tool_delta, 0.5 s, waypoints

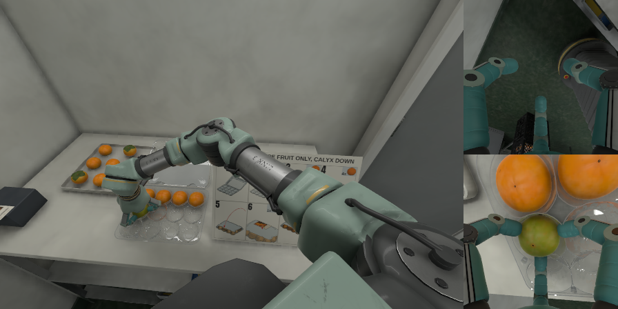R -322 611 375, -16 97 19, 63 25 -74, 46, tips 0 -33 133, 26 15 133, -26 15 133. L -593 492 -11, 0 100 0, 45 0 89, 66, tips 0 41 146, 35 -21 146, -35 -20 146. Base. Head -33 42. Camera 631, 0 67 74, 100 0 0

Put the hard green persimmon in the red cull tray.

R501493470499500500485t500507498i492495496m508495496 L500500500500500500501t500499499i500500500m500500500 B500500500 E501500
